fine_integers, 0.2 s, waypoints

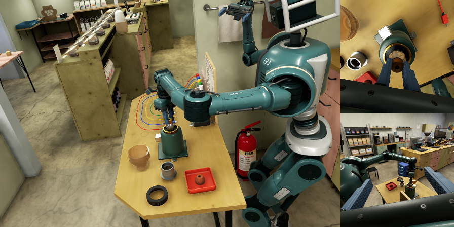R 307 -244 520, 19 98 -7, 96 -18 21, 110. L 517 181 176, 0 0 -100, -35 -94 0, 22. Base. Camera 87 1086 798, 36 -78 -51, -93 -35 -12
30663,-24376,52037,-13142,-13334,-14571,11000,51669,18133,17565,30882,-5595,29,2239,0,0,0

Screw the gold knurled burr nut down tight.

30578,-24390,52061,-13137,-13339,-14579,11000,51464,18215,17569,28851,-12556,-19,27,-21,-9,1
